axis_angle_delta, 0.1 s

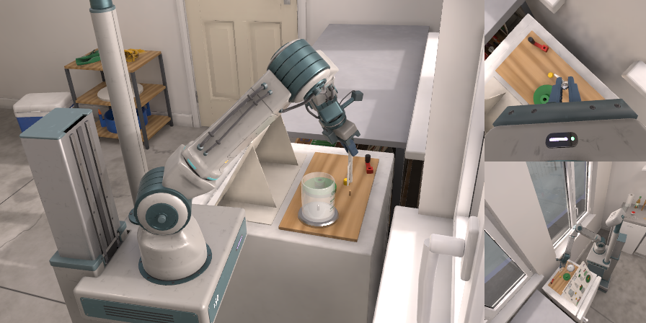R 417 491 170, 35 31 -88, 66 -75 0, 11. Base. Camera 477 -793 885, -25 83 -50, 97 24 -8

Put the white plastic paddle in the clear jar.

position: -1.7 -2.4 4.7; rotation: 0.11 -0.01 0.99 4.5; gripper: 0.0
base: 0.0 0.0 0.0
